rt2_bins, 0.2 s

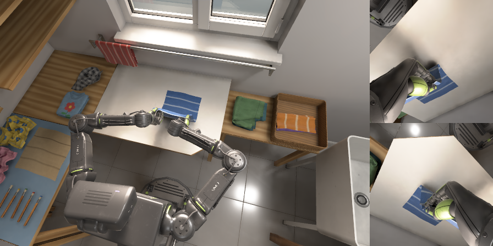R 552 -101 935, 92 0 -39, -39 1 -92, 0, tips 15 40 125, 23 49 125, 4 49 126, -12 47 122, -28 49 109. L 556 96 934, 92 0 -40, 40 -1 92, 0, tips 14 -41 125, 21 -50 125, 4 -50 126, -12 -47 122, -28 -50 109. Base. Camera 143 -256 1887, 36 16 -92, 25 -97 -7

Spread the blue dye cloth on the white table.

0 112 128 114 128 137 128 255 128 128 128 128 128 128 128 128 128 128 128 128 128 128 128 112 128 115 128 139 128 255 128 128 128 128 128 128 128 128 128 128 128 128 128 128 128 128 128 128
